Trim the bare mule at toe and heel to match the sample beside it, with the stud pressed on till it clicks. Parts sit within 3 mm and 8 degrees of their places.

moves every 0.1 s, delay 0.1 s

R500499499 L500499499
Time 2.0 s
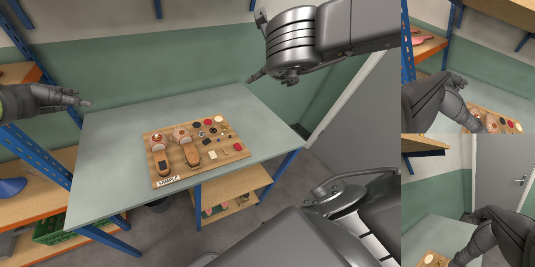C547 R544551351476575561593500537081t513490603i518589604m503590605r489590602l476588586e591493276 L434551326562555557575482436080t513510603i518411604m503411605r489410602l476412586e380549231

Rm500499500
Ri498500500m500484499r500491501l500498501
Ri496500500m500463488r500464495l502480506
Ri496500500m501452468r502446473l505455497
Ri497500500m502463463r502455456l506447474
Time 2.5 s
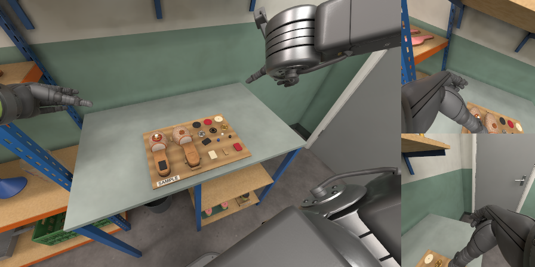C547 R544550351476575561593500537070t513490603i514589604m504554594r489556597l478568591e591493276 L434551326562555557575482436080t513510603i518411604m503411605r489410602l476412586e380549231

Rm502482471l504465460
Rm501495487
Rm500498494l500501485
Rm500500496r500500498l500501496
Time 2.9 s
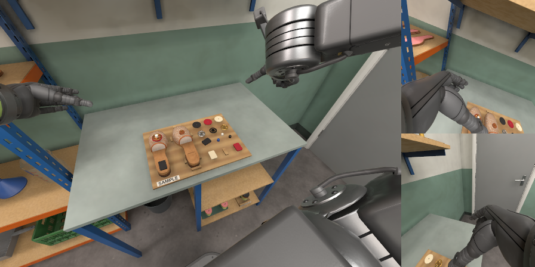C547 R544550351476575561593500537061t513489603i513589604m505536565r491533559l482533552e591493276 L434551326562555557574482436080t513510603i518411604m503411605r489410602l476412586e380549231

R500501499500500502500r500500496l500500498
R498505499498501507500
R492512499494504518500r500500498e508507506
R484519498489507532500r500500499e512513510
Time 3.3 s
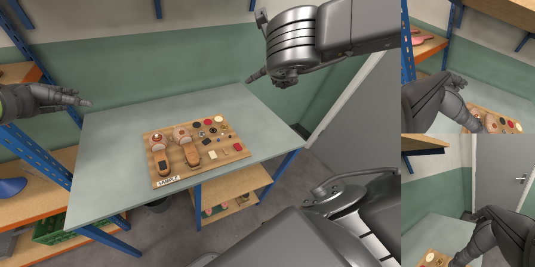C547 R543552351471575560593507536061t513489603i513589604m505537563r491533556l482533550e593494277 L434551326562555557574482436080t513510603i518411604m503411605r489410602l476412586e380549231

R474524498484512547500e518520514 L501500499
R462525498479517562500e525529518
R451519499472524576500e529538522
R442506503465532588500e531547526
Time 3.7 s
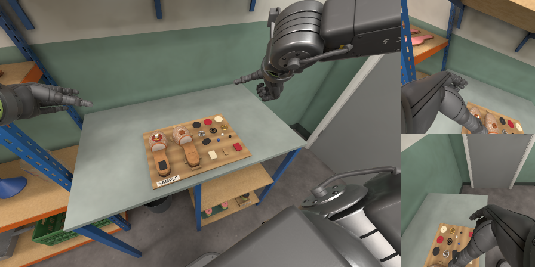C547 R532559350440560553576563515061t513489603i513589604m505537563r491533556l482533550e599502282 L434552326562555557574482436080t513510603i518411604m503411605r489410602l476412586e380549231

R440488512457540598500e532556529
R446470526449547605500e530564532
R461457544439553610500e526572534
R483455564430557611500e521577534
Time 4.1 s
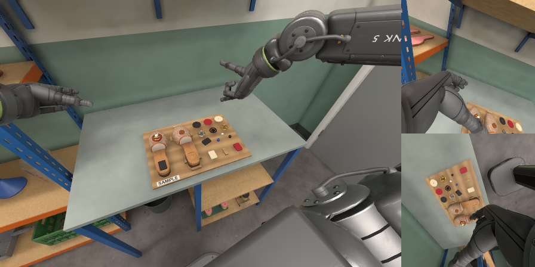C547 R513552356428513569475587457061t513489603i513589604m505537563r491533556l482533550e608519291 L434551326562555557575482436080t513510603i518411604m503411605r489410602l476412586e380549231

R507466582421559611500
R529491594415558607500
R543525597410557602500
R547561589409554595500
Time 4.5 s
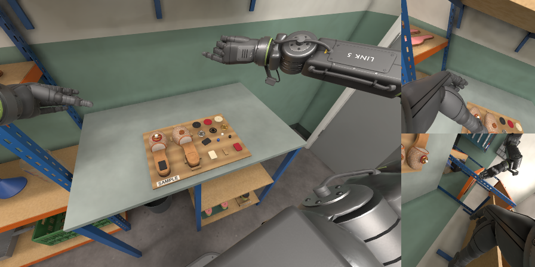C547 R519546384465525591410465475061t513489603i513589604m505537563r491533556l482533550e611543301 L434551326562555557575482436080t513510603i518411604m503411605r489410602l476412586e380549230

R540592573409551586500
R528613551412547576500e478571523
R512621527418542564500
R498617506425537552500
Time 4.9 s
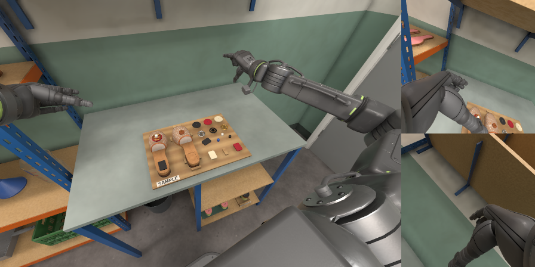C547 R530577403462572558476432569061t513489603i513589604m505537563r491533556l482533550e605565308 L434551326562555557575482436080t513510603i518411604m503411605r489410602l476412586e380549230

R488604490435531540500
R483585482446524530500
R483562480459517520500e482525508
R488539484473510512500e488515505
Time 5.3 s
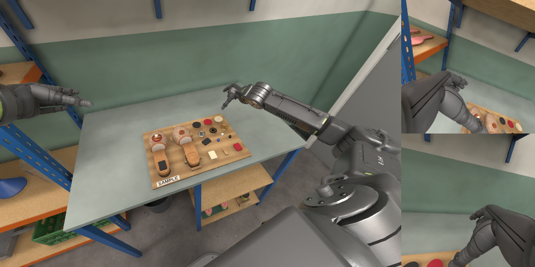C547 R526607399443580522519487597061t513489603i513589604m505537563r491533556l482533550e598578311 L434551326562555557575482436080t513510603i518411604m503411605r489410602l476412586e380549230

R493519490e493507504
hold
R499502497498501501500
hold
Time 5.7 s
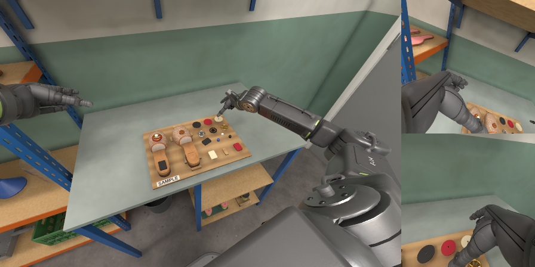C547 R524612396440579514523500597061t513489603i513589604m505537563r491533556l482533550e597580312 L434551326562555557575482436080t513510603i518411604m503411605r489410602l476412586e380549230

R500499499
hold
hold
hold
R500498498
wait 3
R493508500t500503501i500497501
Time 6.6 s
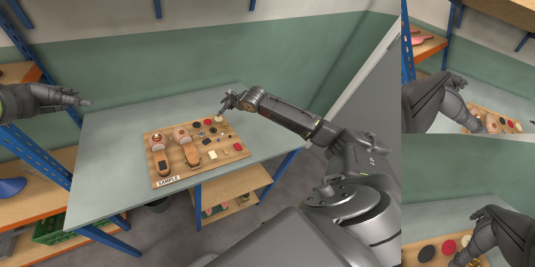C547 R524611396440579515524500597061t513489603i513589604m505537563r491533556l482533550e597580312 L434551326562555557574482436080t513510603i518411604m503411605r489410602l476412586e380549230

R486518502t500509501i500492501
R481524503500500499500t500511501i500489501
R480524503t500511500i500487500
R485517501t500509500i500496500
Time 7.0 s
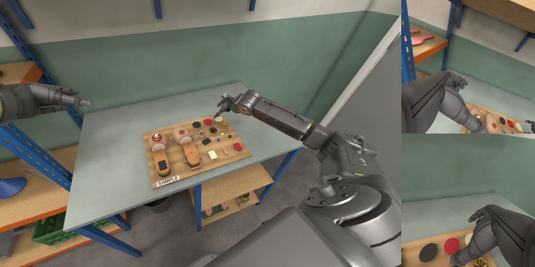C547 R519617397440579514524500597045t513500605i513577605m505537563r491533556l482533550e593585313 L434551326562555557575482436080t513510603i518411604m503411605r489410602l476412586e380549230

Rt500516500i500483500m500500499r500501499l501500499
Rt500503500i500496500m500499500r500501500l501500500
Rt500513499i500487499m500500499r500500499l500500499
R500500499t500497500i500504500m500500501r500500501l500500501
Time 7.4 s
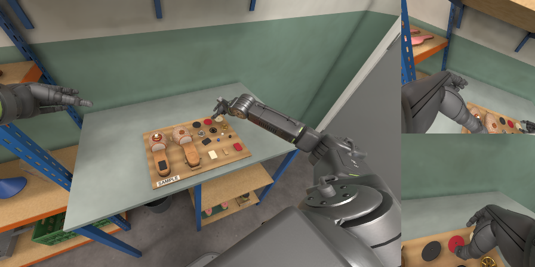C547 R517620397441579514524500597029t513510605i513567605m505536562r491534555l482533550e591587314 L434551326562555557574482436080t513510603i518411604m503411605r489410602l476412586e380549230

hold
hold
hold
R495510501
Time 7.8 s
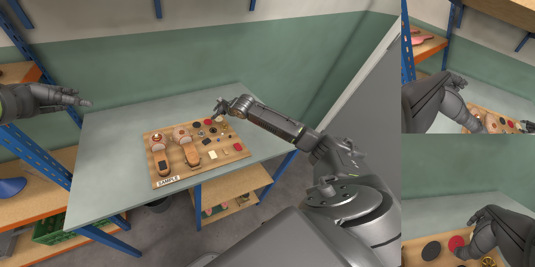C547 R517620397441579514524500597033t513508605i513571605m505537563r491534556l482533551e591587313 L434551326562555557575482436080t513510603i518411604m503411605r489410602l476412586e380549230

R489522504l500500499
R484532507
R483536507
R487533506
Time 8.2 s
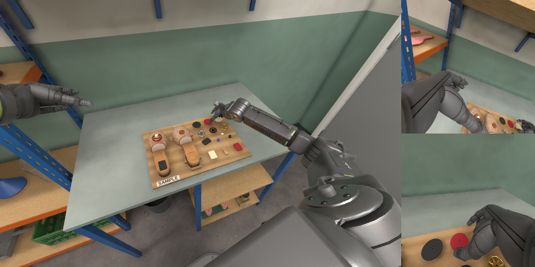C547 R513628399441579514523500597034t513508605i513571605m505537563r491534556l482533550e585592314 L434551326562555557575482436080t513510603i518411604m503411605r489410602l476412586e380549230

R491526503
R495516500
R498508499
hold
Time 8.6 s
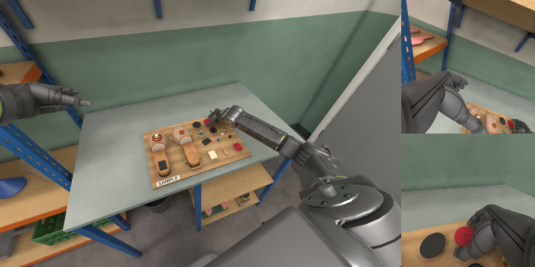C547 R511635400441579514524500597034t513508605i513571605m505537563r491534556l482533550e582596314 L434551326562555557575482436080t513510603i518411604m503411605r489410602l476412586e380549230

Rt500502500i500498500
Rt500505500i500495500
hold
Rt500504500i500495500
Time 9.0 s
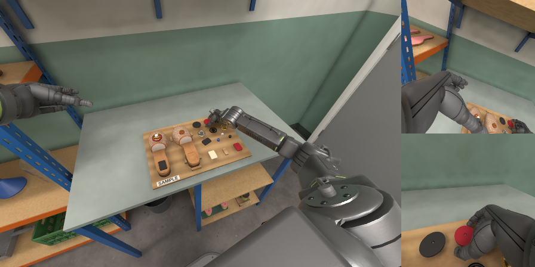C547 R511635400441579514524500597028t513511605i513567606m505537563r491534556l482533550e581596314 L434551326562555557574482436080t513510603i518411604m503411605r489410602l476412586e380549230

Rt500504500i500495500
Rt500504500
Rt500504500i499500500
Rt500503499i500496499m500500499r500500499
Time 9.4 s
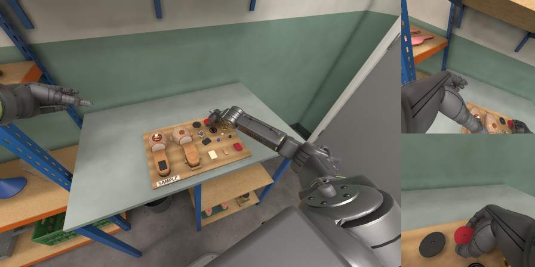C547 R511635400441579514524500597025t513514605i513564606m505537563r491534556l482533550e581596314 L434551326562555557574482436080t513510603i518411604m503411605r489410602l476412586e380549230

Rt500503499i500495499m500500497r500500497l500500498
Rt500503499i501493499
Rt500504500m500500497
Rm500500497r500500498l501501498
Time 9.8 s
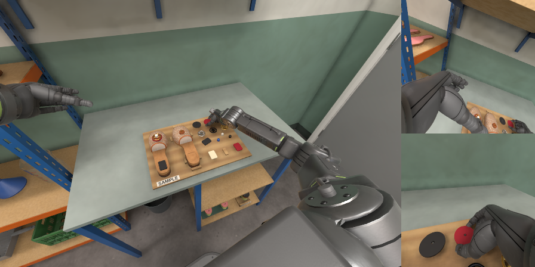C547 R511635400441579514524500597024t513514604i513563605m505537560r492534553l482533548e581596314 L434551326562555557574482436080t513510603i518411604m503411605r489410602l476412586e380549230

hold
hold
R498490496
R495481491
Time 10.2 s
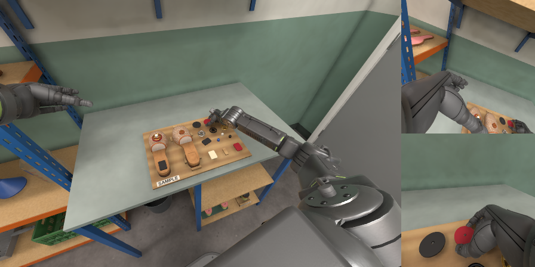C547 R511635400441579514524500597024t513514605i513564605m505537558r492534552l482534546e582596314 L434551326562555557574482436080t513510603i518411604m503411605r489410602l476412586e380549230

R487472479e507493500
R479467466r500501499
R472465455
R467466448
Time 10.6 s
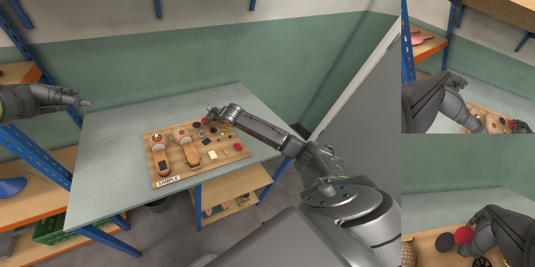C547 R506626392441579515524500597024t513514605i513563605m505537558r492534551l482534546e584595313 L434551326562555557574482436080t513510603i518411604m503411605r489410602l476412586e380549230

R464470444500500499500
R464475444
R469483450
R475490460e488509500
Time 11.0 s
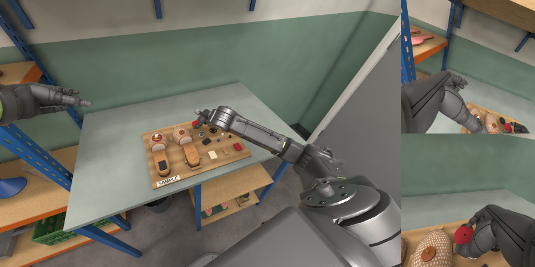C547 R495618376442580515524499597024t513514605i513563605m505537558r492535551l482534546e582598313 L434551326562555557574482436080t513510603i518411604m503411605r489410602l476412586e380549230

R484495474499500500500
hold
hold
hold
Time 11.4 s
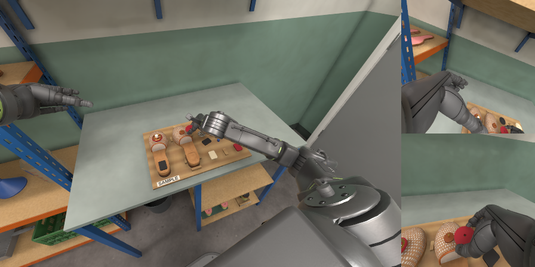C547 R491617370442580515524500597024t513514605i513563605m505537558r492535551l482534546e580599313 L434552326562555557574482436080t513510603i518411604m503411605r489410602l476412586e380549230

hold
hold
R489501503
R479503506
R473504508
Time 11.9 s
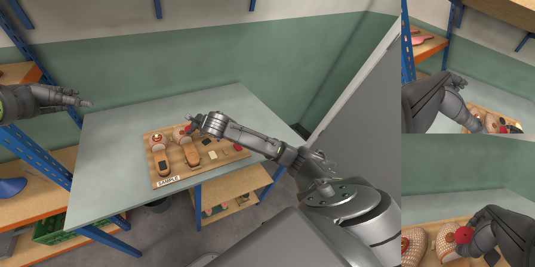C547 R489618370442580514524500597024t513514605i513563605m505537558r492535551l482534546e577600314 L434552326562555557575482436080t513510603i518411604m503411605r489410602l476412586e380549230

R474504507499500500500
R482504505
R490505502
R496506500
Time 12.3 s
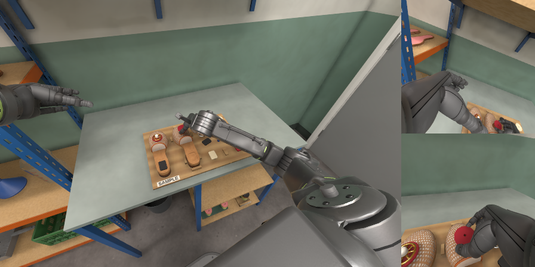C547 R482619372442580514524501597024t513514605i513563605m505537558r492535551l482534546e571602315 L434552326562555557574482436080t513510603i518411604m503411605r489410602l476412586e380549230

R499506499
R499506499
R500505499
hold
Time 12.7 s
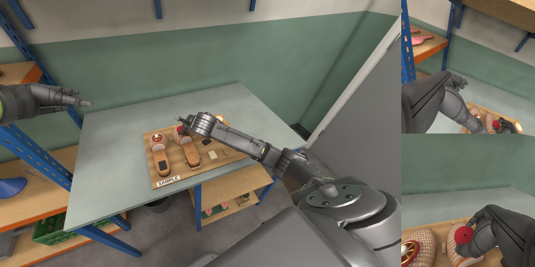C547 R482621372442580514524501597024t513514605i513563605m505537558r492535551l482534546e570603314 L434552326562555557574482436080t513510603i518411604m503411605r489410602l476412586e380549230

hold
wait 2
R500501499
R500503499
R500505499
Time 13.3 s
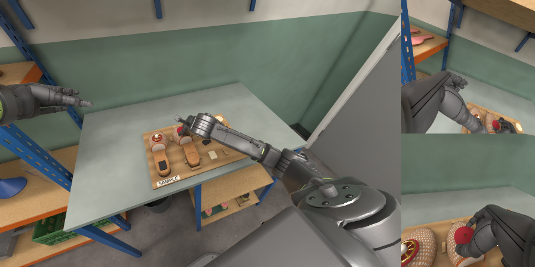C547 R482622372442580514524501597024t513514605i513563605m505537558r492535551l482534546e570604314 L434552326562555557574482436080t513510603i518411604m503411605r489410602l476412586e380549230

R501505499i500497500
R501504499t500501500i500499500
Rt500499500i500501500
Rt500498500i500501500
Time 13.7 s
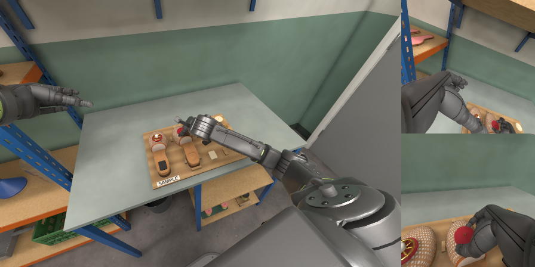C547 R482624372442580514524501597024t513513605i513564605m505537558r492535551l482534546e570604314 L434552326562555557574482436080t513510603i518411604m503411605r489410602l476412586e380549230

Rt500498500i500502500
Rt500497500i500502500
Rt500496500i500504500
Rt500497500i500504500m500500502r500500502l500500501
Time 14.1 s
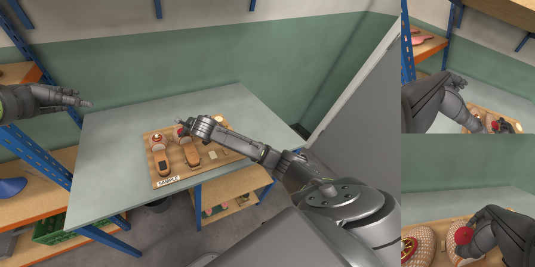C547 R482624372442580514524501597029t513510605i513566605m505537558r492535551l482534546e570604314 L434552326562555557574482436080t513510603i518411604m503411605r489410602l476412586e380549230

Rm500500503r500499502l500499502
Rm500500504r500499503
R500498500t500501500i500499500m500500503r500499503l500499503
R502490500t500505500i500495500m500500501r500500501l500500501
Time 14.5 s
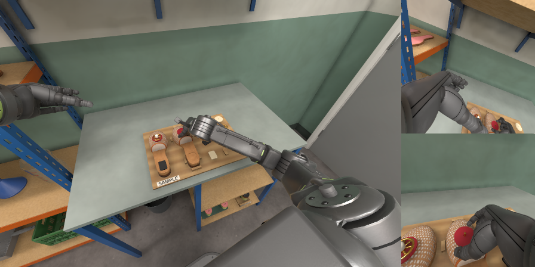C547 R482624372442580514524501597032t512509605i513569605m505536561r492534554l482533549e570604314 L434552326562555557574482436080t513510603i518411604m503411605r489410602l476412586e380549230

R506483501t500502500i500499500m500500501r500500501l500500502
R520483505501500501500t500504500i500496500m500500499l501500500
R535488510501500502500t500499500i500502500m500500501l500500501e533483498
R551496514501500503500
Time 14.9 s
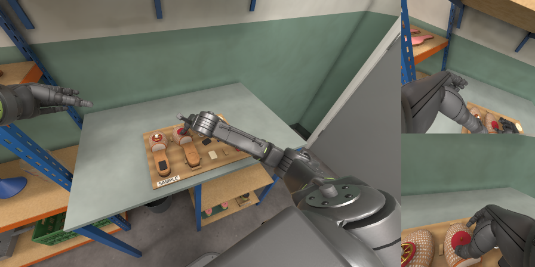C547 R486620374441580514524501597027t513512605i513566605m505536562r492534555l482533550e574601314 L434552326562554557574482436080t513510603i518411604m503411605r489410602l476412586e380549230

R562501517501500504500m500500501
R567506518501500504500
R569510519502500504500
R569514519502500504500
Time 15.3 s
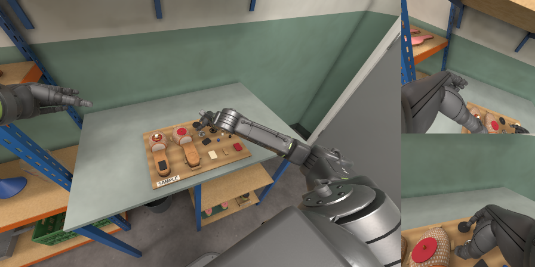C547 R505621380438577515524501597029t512511605i513568605m505536563r492534555l482533550e591593309 L434551326562555557574482436080t513510603i518411604m503411605r489410602l476412586e380549230

R568516519502500504500e541463483
R567518519502500504500
R564517518501500504500
R554514515501500503500
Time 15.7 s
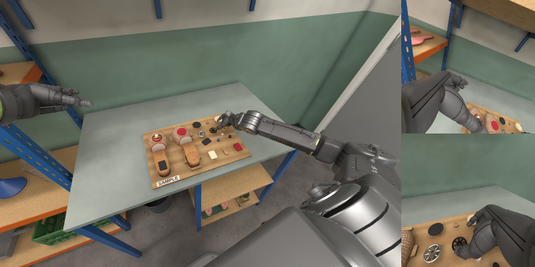C547 R526627386434574516524500597029t512511605i513568605m505536563r492534555l482533550e603582304 L434551326562555557574482436080t513510603i518411604m503411605r489410602l476412586e380549230

R542510511501500502500
R526506507
R513503503501501501500
hold
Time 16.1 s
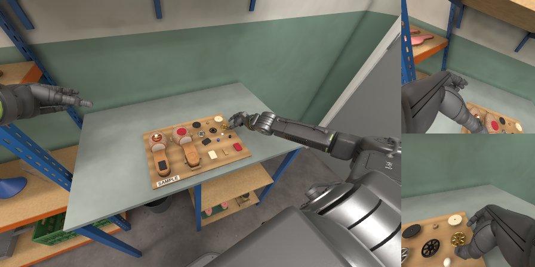C547 R536629389433572516524500597029t512511605i513568605m505536563r492534555l482533550e606577303 L434551326562555557574482436080t513510603i518411604m503411605r489410602l476412586e380549230

hold
hold
hold
R493502500
R487506502
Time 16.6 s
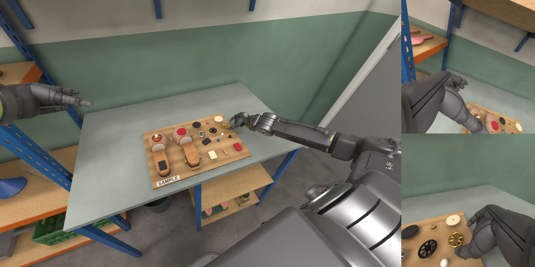C547 R536630390433572517524500597029t512511605i513568605m505536563r492534555l482533550e606577303 L434551326562555557574482436080t513510603i518411604m503411605r489410602l476412586e380549230

R483510503
R484512503
R488513501
R492512500
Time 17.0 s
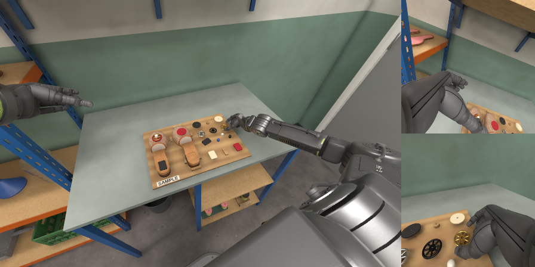C547 R532633391433572517524500597029t512511605i513568605m505536563r492534555l482533550e602584304 L434552326562555557575482436080t513510603i518411604m503411605r489410602l476412586e380549230

hold
hold
hold
Rt500503500i500497500
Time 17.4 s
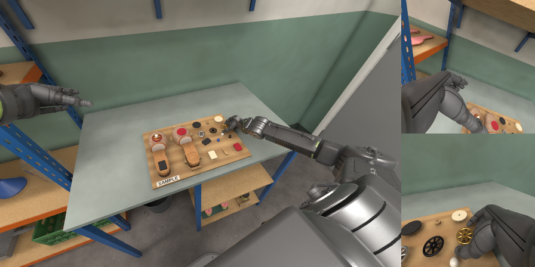C547 R531636391433572517524500597029t512511605i513568605m505536563r492534555l482533550e601586304 L434551326562555557574482436080t513510603i518411604m503411605r489410602l476412586e380549230

Rt500505500i500492500
Rt500505500i500495500
Rt500505500i500495500
Rt500505500i500495500
Rt500505500
